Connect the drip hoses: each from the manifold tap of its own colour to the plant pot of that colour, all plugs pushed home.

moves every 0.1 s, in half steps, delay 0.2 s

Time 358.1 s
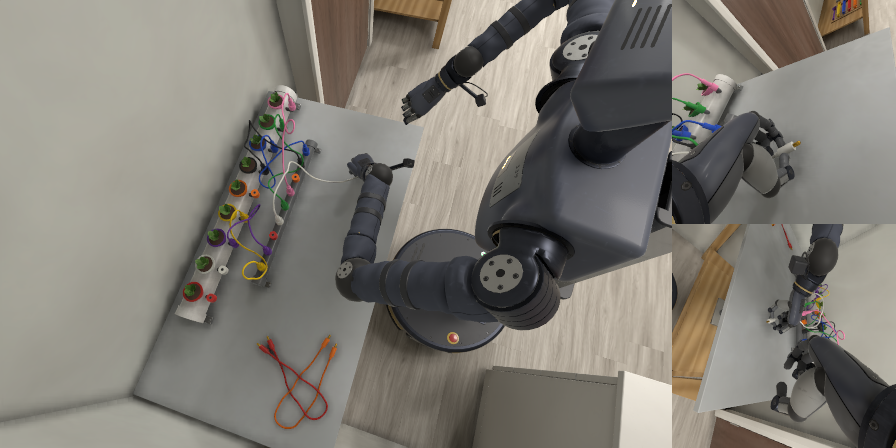C571 R546741420470590531429500430011t518528606i518566608m506543574r490540566l479539560e637653452 L509768382495600498536500407000t518465605i519443607m507456564r490459557l479459552e499698283

L444442438489506528500e462454457
L440448438489506528500e466452455
L438452436489508528500e472456451
L437456434491508530500e478458445
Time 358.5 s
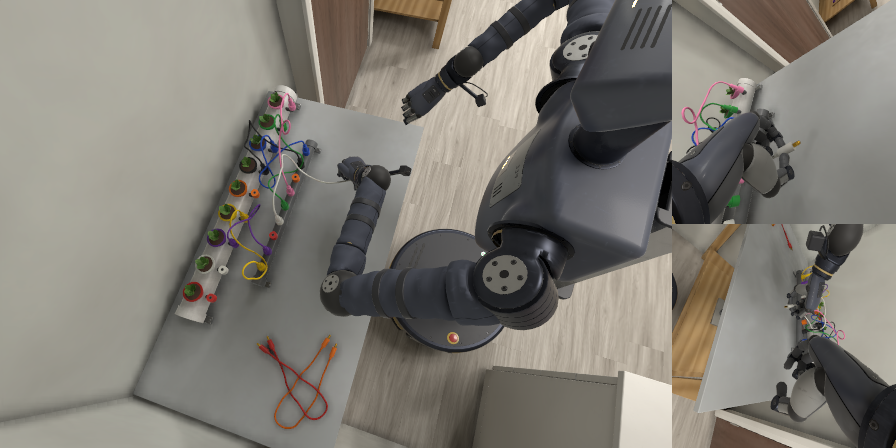C571 R546741420470590531429500430011t518528606i518566608m506543574r490540566l479539560e637653452 L496755370473596492531500405001t518465605i519443607m507455562r490458556l478458551e492689274

L437456432491508530500
L437458432491508530500
L435460432491506530500
L435462432493506530500
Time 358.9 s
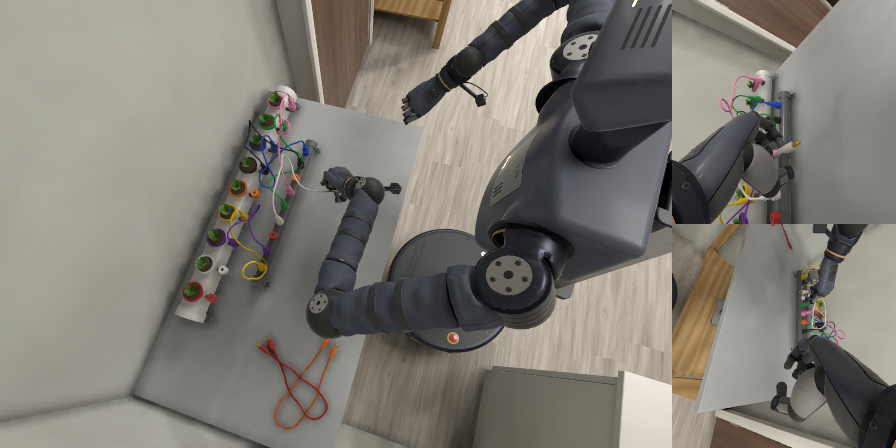C571 R546741420470590531429500430011t518528606i518566608m506543574r490540566l479539560e637653452 L482745355452587488525500403001t518465605i519443607m507455562r490458556l478458551e488680261

L433462432493508530500e500460436
L433464432493508530500e504460436
L431466433493508530500e510466436
L429470433493508530500e516472435
